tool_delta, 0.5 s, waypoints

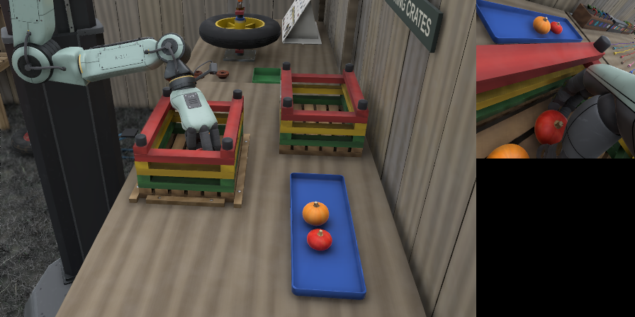R -84 580 985, 0 100 0, 42 0 -91, 51, tips 19 21 149, 31 91 150, 9 91 150, -13 51 67. Base. Camera 1483, 0 52 86, 100 0 0

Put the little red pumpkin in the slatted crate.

R490505458500500500511t500493500i500507500m500507500r500499502 B500500500
